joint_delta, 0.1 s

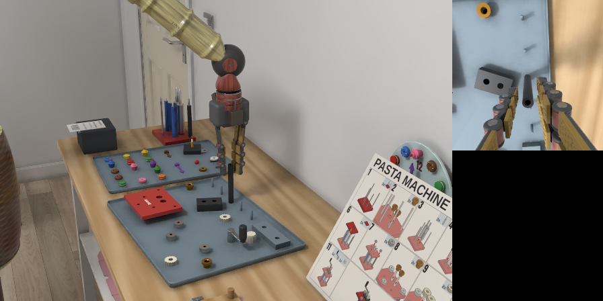R joints 30 42 26 63 0 48 70, 656 -356 108, 1 0 -100, 98 -18 1, 26. Torso joints 311. Base. Camera -209 -1566 745, 54 76 -37, 81 -58 -1

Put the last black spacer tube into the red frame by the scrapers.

R500500500500500500500483 B500500500
